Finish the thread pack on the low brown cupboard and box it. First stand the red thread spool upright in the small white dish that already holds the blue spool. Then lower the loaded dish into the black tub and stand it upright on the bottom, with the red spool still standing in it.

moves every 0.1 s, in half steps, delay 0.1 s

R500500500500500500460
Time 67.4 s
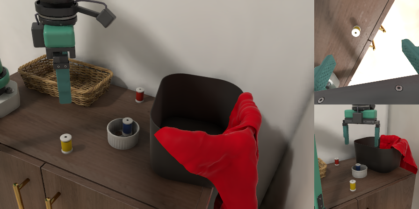C534 R461576377500600500528500404110

R503500507500498500460
R508502517500494500460
R518504538500486500468
R532508561500476500500
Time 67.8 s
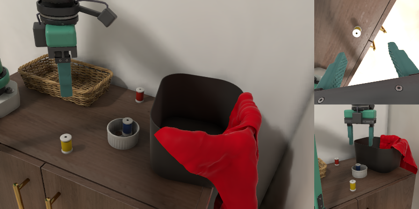C534 R461576378500600500530500405057

R546510587500466500500
R556512608500460500500
R563514620500456500500
R564514625500454500500
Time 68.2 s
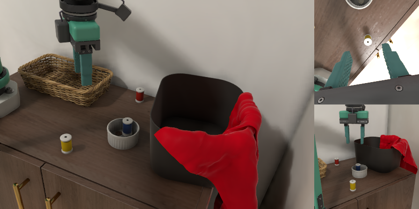C534 R468578391500600500546500411050

R566518626500452500500
R565520628500452500500
R566528626500452500500
R566534626500452500500
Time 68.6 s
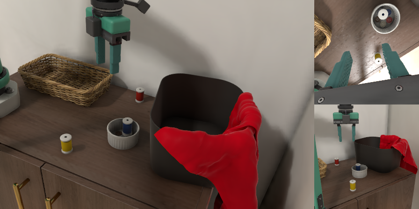C534 R479581411500600500567500426050

R565544623500454500500
R563554620500454500500
R559570612501458498500
R554586601501462498500
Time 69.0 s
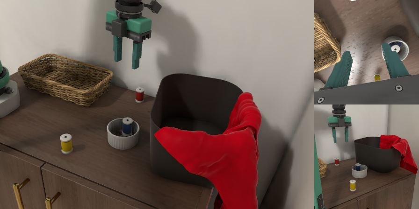C534 R489587430499600500583500445050

R544598583501468498500
R534606562500476500500
R522594540
R512574522501492498500
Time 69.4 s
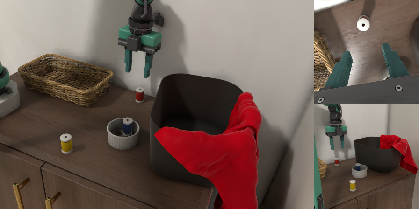C534 R495602443500600500591500459050

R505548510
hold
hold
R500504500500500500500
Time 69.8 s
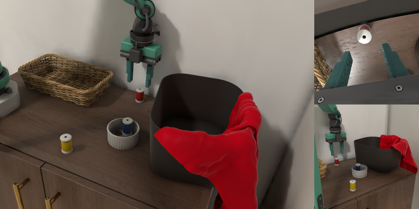C534 R496610445500600500592500462050

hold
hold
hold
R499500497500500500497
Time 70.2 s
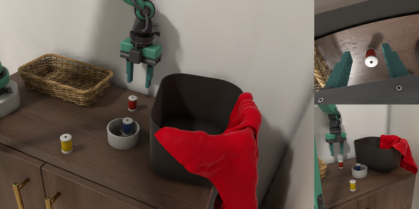C534 R496610445500600500592500462050

R497502491
R492506478
R486512462
R480520449500500500495
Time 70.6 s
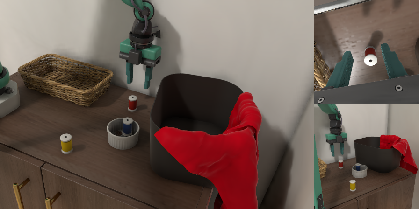C534 R496611444500600500592500462047

R483532453
R488540464500500500496
R494542480
R497538491
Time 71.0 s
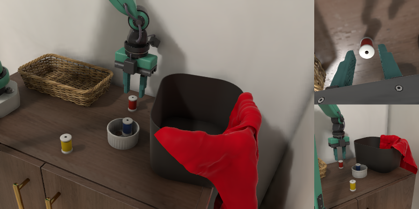C534 R493616436500600500592500462038

R498526496
hold
R500506500
R500502500500500500495
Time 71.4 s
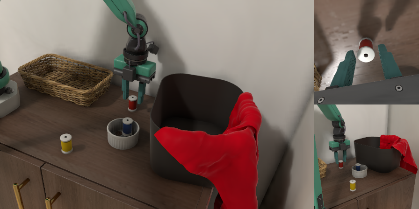C534 R493620435500600500592500462038

hold
hold
R500500500500500500495
hold
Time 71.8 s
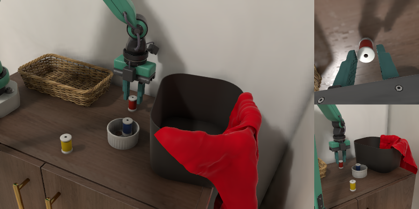C534 R493620435500600500592500462028

R502500501500500500495
hold
R500500500500500500495
R500500500
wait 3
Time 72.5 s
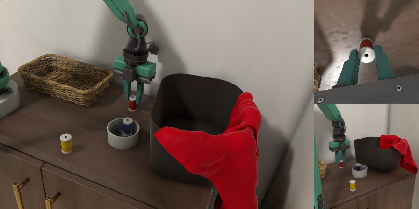C534 R493620435500600500592500462026

R500488500
R500472500
R499444497
R499420490
R496410469500504500500
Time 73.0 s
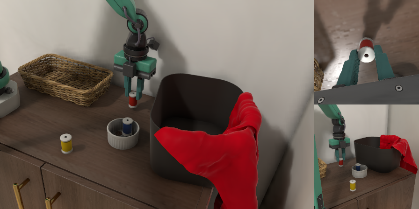C534 R493617435500600500592500462026

R491412444500506500500
R485432412500510500500
R483456387500512500500
R480476368500516500500
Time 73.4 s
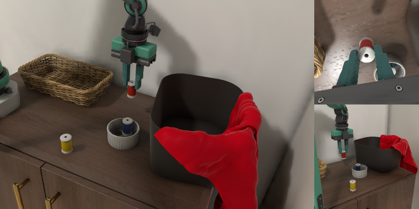C534 R492602426501600500591499458026

R479492363500516500500
R480500368500516500500
R482510381500514500500
R487518410
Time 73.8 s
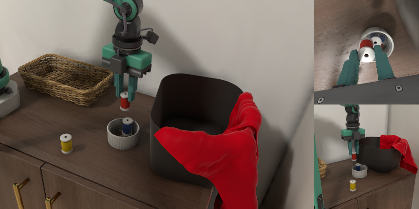C534 R489600405501600500587499451026

R492522442500506500500
R497518472
hold
hold
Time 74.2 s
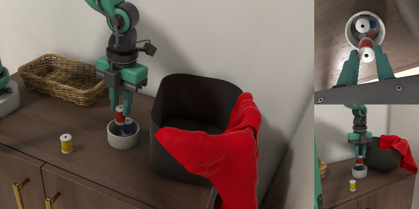C534 R487603396500600500585500448026

hold
hold
R498512499
R499524497
R498544496
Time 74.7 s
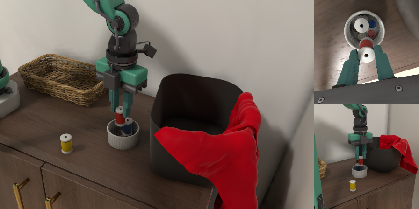C534 R487604396500600500585500448026

R499556497
R498560499
R500554500
R500542500
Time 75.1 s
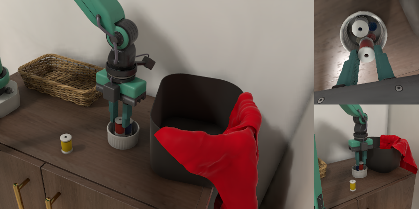C534 R487613395500600500585500448026

R500530500
hold
hold
hold
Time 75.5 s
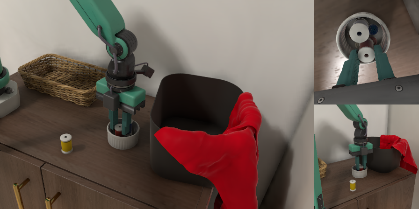C534 R487617395500600500585500448026

hold
R500502500500500500510
R500502500500500500505
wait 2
R500496500
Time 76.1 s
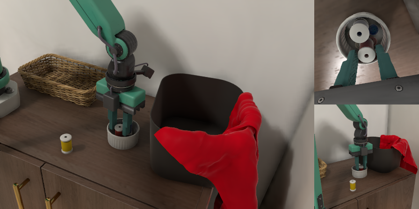C534 R487617395500600500585500448031

R500488500
R502484504500504500540
R507488512500508500540
R511494516500514500540
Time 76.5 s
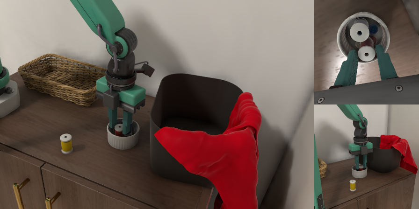C534 R487616395500600500585500448031

R515498521500518500540
R511500519500516500540
R508500513500510500536
hold
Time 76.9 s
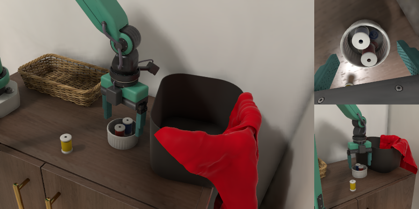C534 R489616398500600500580500440107

hold
hold
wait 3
R500508500500500500493
R499520502
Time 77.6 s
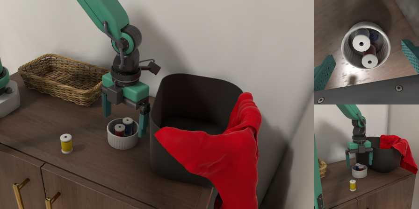C534 R489616399500600500580500439110

R499534502
R499544502500500500493
R500544500
R500538500500500500497
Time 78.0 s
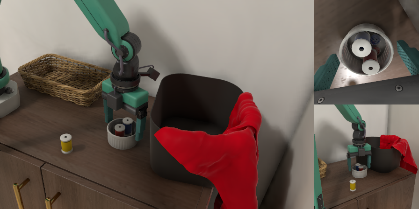C534 R489621399500600500580500439096

R500526500
hold
hold
R500502500500500500493
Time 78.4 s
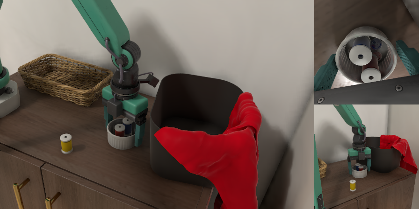C534 R489625399500600500580500439093

hold
R500500500500500500493
hold
R500500500500500500493
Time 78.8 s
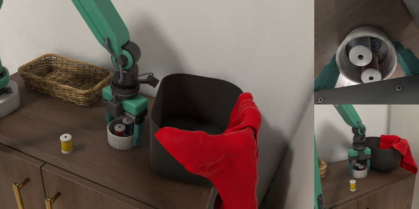C534 R489625399500600500580500439083

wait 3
R500490500
R500478500
R500452500
R501428498
R501398498
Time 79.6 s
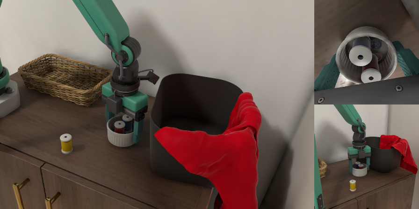C534 R489621399500600500580500439083

R503378499
R504364500
R511360502
R528364504
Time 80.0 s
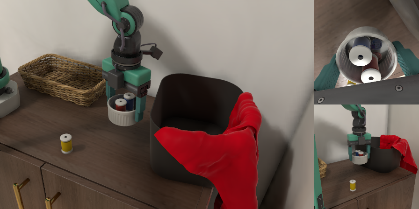C534 R490603399500600500579500439083

R549376508
R578396512
R600420515
R620448518
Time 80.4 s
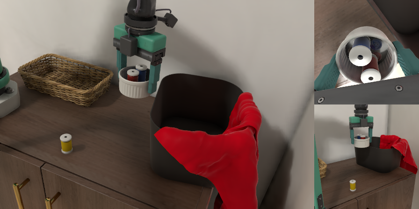C534 R498584400500600500580500439083

R633472519
R637492520
R637504520
R622516517
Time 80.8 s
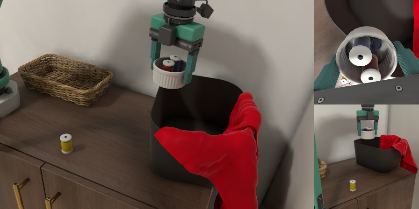C534 R518579403499600500580500439083

R602526516
R570530510
R542530506
R519520503
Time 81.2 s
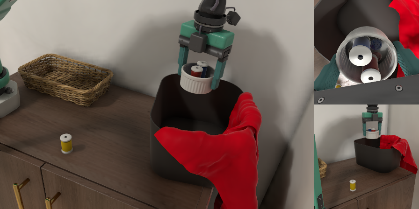C534 R533583405500600500580500439083

hold
hold
R500500500
hold
hold
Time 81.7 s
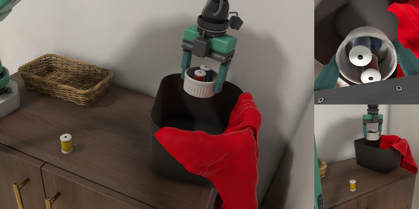C534 R535585406500600500580500439083

R500506500
R500518500
R500540500
R500562500
R500584500
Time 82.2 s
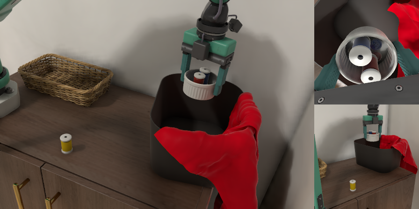C534 R535588406500600500580500439083

R500602500
R500614500
R500618500
R498612499
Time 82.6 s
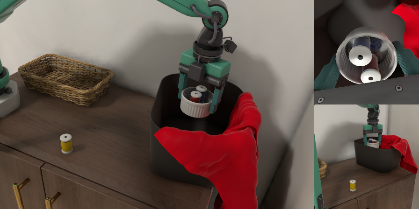C534 R535600406500600500580500439083

R498598499
R500576500
R500556500
R500536500
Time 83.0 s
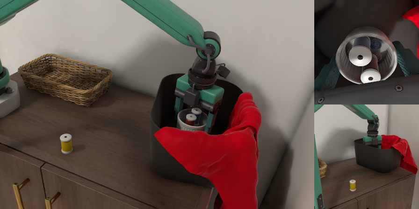C534 R535619406500600500580500439083

R500524500
hold
R500506500
hold
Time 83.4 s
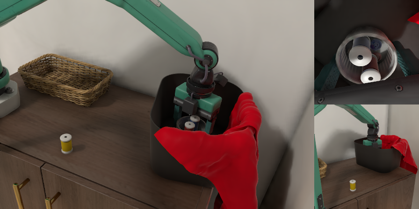C534 R535624406500600500580500439083

hold
hold
R500502500500500500510
R500502500500500500506
hold
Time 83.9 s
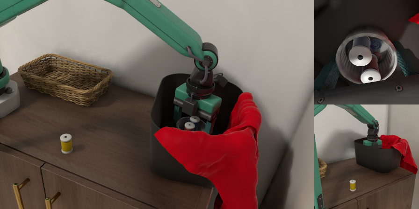C534 R535624406500600500580500439083

hold
R500496500500500500510
R500486500
R500468500
